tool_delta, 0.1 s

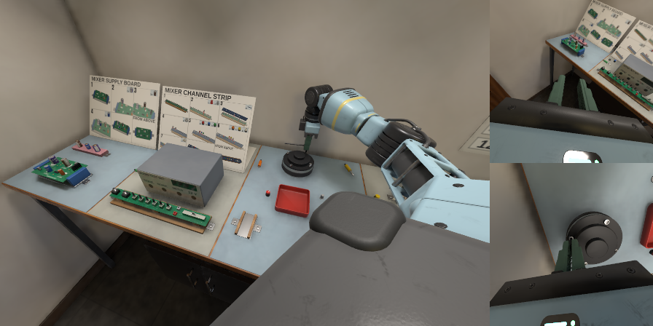R 255 448 643, 1 100 0, -25 0 -97, 4. L -566 271 44, -29 41 86, 95 0 31, 25. Base. Head -40 40. Camera 534, 0 64 77, 100 0 0

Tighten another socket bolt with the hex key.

R500502500500500452496 E501500
